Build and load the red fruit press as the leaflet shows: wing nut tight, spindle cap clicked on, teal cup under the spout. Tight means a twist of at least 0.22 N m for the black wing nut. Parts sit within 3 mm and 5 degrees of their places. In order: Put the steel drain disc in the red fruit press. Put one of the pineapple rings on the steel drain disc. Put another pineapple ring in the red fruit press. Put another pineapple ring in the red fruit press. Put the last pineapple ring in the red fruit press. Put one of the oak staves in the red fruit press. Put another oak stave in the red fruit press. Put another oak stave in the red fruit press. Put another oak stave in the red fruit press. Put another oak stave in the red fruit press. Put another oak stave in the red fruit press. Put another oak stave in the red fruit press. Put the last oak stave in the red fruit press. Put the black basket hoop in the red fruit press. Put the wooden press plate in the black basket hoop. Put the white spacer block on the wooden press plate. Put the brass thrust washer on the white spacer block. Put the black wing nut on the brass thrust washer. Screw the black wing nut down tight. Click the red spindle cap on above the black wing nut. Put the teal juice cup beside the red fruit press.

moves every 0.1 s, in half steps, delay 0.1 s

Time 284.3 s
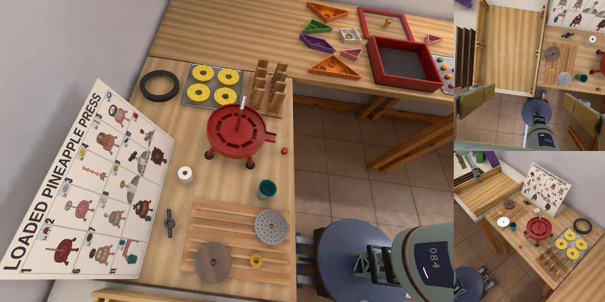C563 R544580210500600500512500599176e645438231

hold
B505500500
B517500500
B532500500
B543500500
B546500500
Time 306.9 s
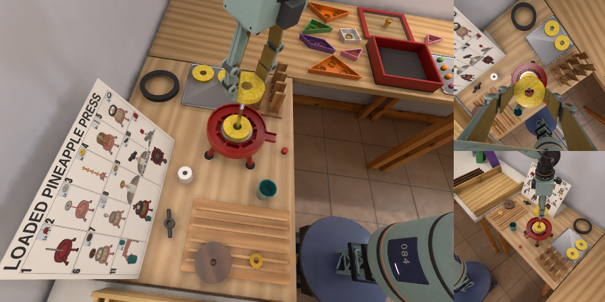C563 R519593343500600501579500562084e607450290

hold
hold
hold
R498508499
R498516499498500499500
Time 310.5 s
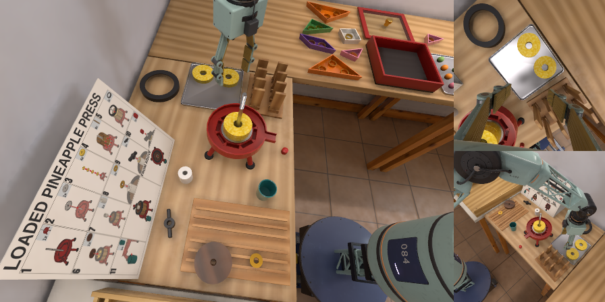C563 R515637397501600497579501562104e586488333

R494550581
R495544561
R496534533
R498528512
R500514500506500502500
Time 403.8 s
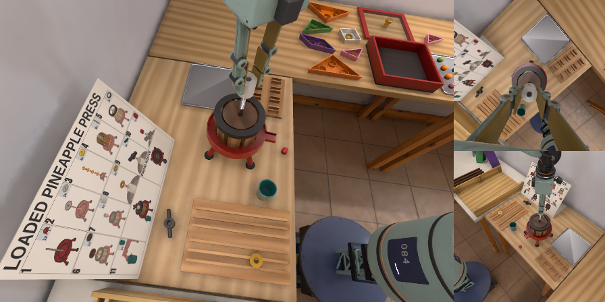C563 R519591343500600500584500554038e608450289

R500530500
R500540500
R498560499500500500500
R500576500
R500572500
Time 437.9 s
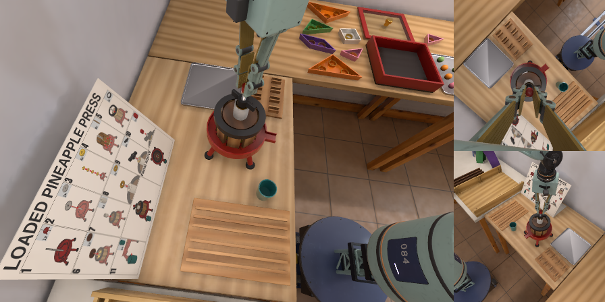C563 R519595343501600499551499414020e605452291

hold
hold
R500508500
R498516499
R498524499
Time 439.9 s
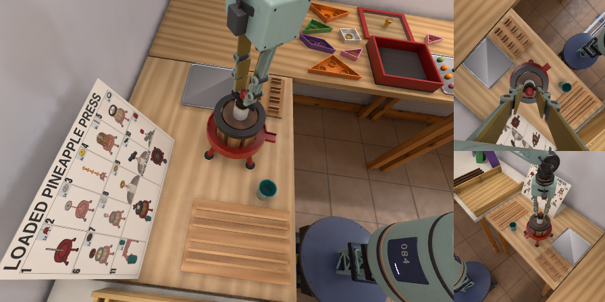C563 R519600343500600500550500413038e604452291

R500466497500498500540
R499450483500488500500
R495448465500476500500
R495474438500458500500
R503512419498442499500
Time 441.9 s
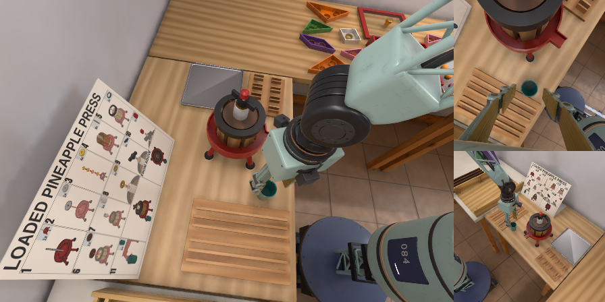C563 R542641297500600500597500526078e596453277

R500500500
R500502500
R500514500
R500526500
R500536500
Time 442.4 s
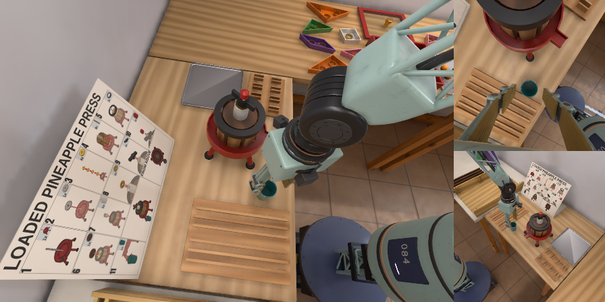C563 R542643297500600500597500526078e595454278

R500540500
R500538500
R500532500
R500522500
R501514498502500501468
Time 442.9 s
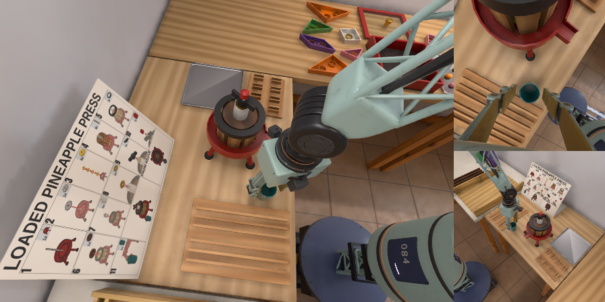C563 R542652297501600499597500526078e588460280

hold
R500500500
hold
hold
hold
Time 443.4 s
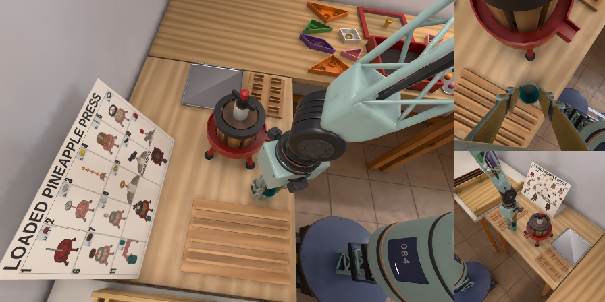C563 R542653297500600500597500526051e586461281

R500498500
R500486500500500500492
R502474501500498500500
R508470515500490500500
R519476534500480500500
R534488562498464499500
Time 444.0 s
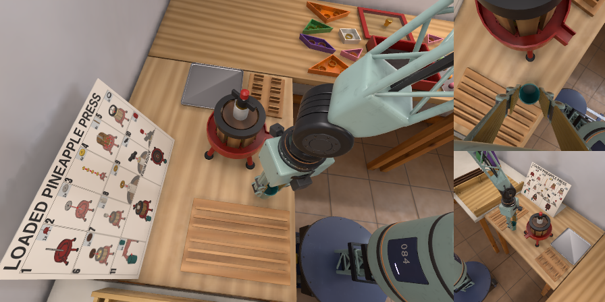C563 R543649298500600500596500529051e590458280

R546498583498450499500
R551504595500444500500
R552504593503442500500
R549504588504446498500
R541504576504454498500
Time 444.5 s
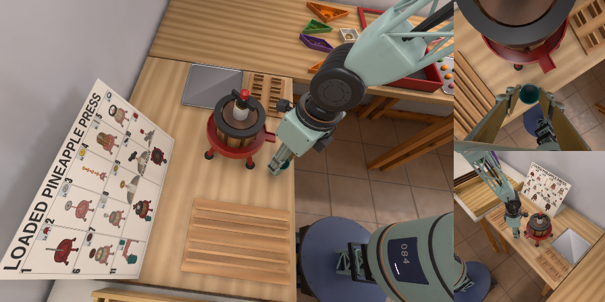C563 R554648319499600498573502568051e599457295

R528506560504464498500
R517510543504474498500
R502514525505486497500
R492514509504494498500
R490508502
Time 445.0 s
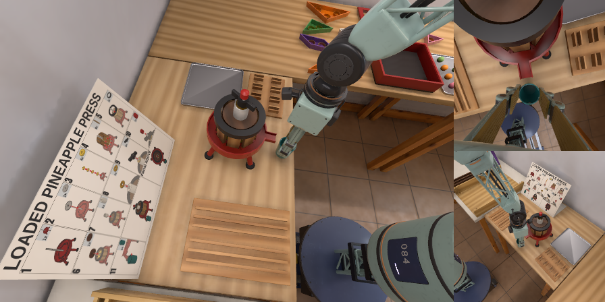C563 R561650334500600498550502586051e602459305

hold
R500500500
hold
R498500499
R492500501
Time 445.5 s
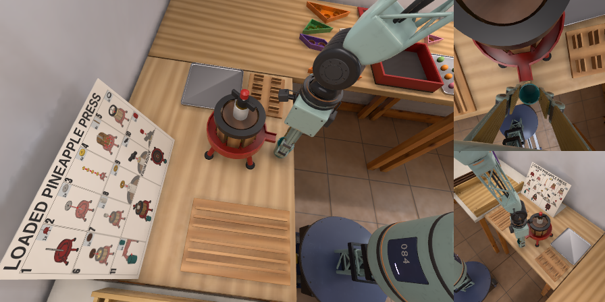C563 R560651334500600500550500587051e600460305

R483502504
R476504506
R474506507
R476504504
R482502503
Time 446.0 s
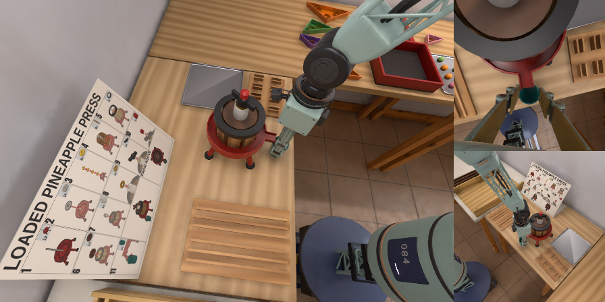C563 R555652335501600499550500587051e597462305

R490504502
hold
R500504500
R501504498500500500525
hold
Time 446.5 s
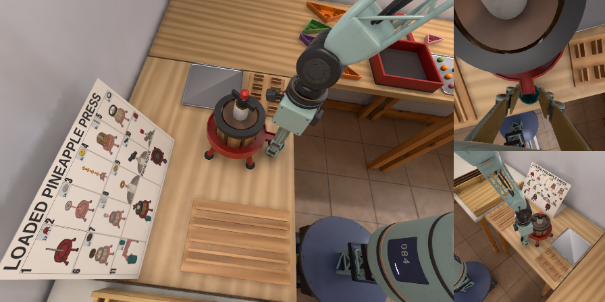C563 R553653335500600500550500587051e596463305

hold
hold
hold
hold
hold
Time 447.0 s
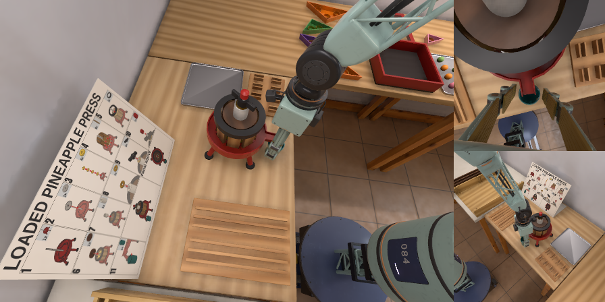C563 R553654335500600500550500587076e595463305

hold
R502484501
R503466500
R510440498
R518422497
R532408493
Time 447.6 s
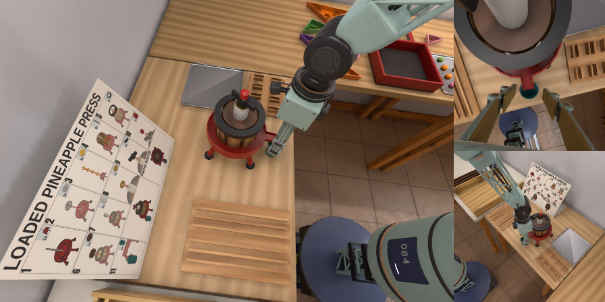C563 R554645335500600500550500587076e600459302

R542404491
R547406490
R547408490
R540422489
R533438491
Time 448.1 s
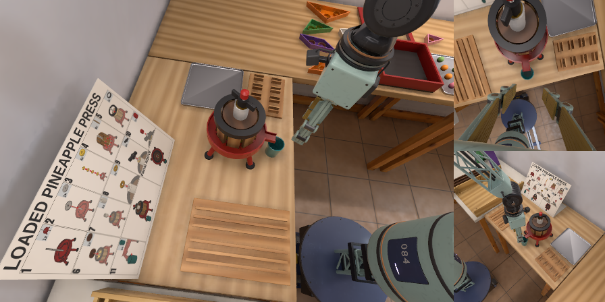C563 R565619333499600500550500587076e622443289

R522458495
R515474497
hold
R501498498
hold
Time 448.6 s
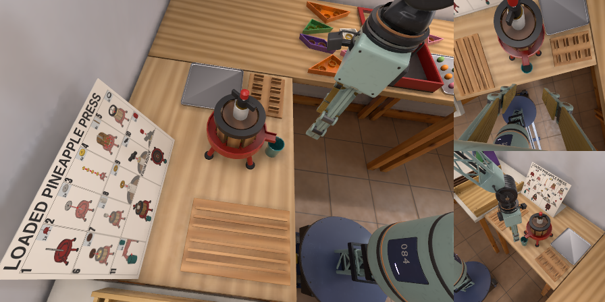C563 R570611332500600500550500587076e632438283

R500500500
hold
hold
hold
hold
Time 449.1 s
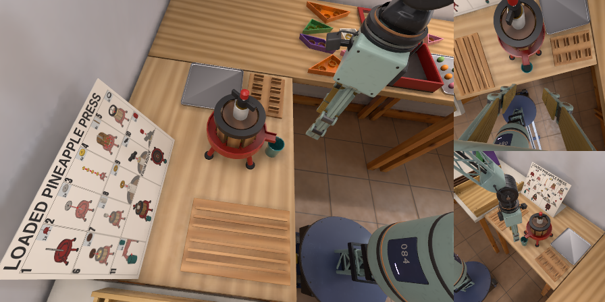C563 R570611332500600500550500587076e632439284

hold
hold
hold
hold
hold
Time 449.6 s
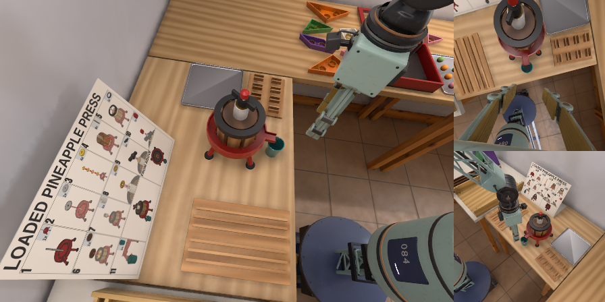C563 R570611332500600500550500587076e632439284

done
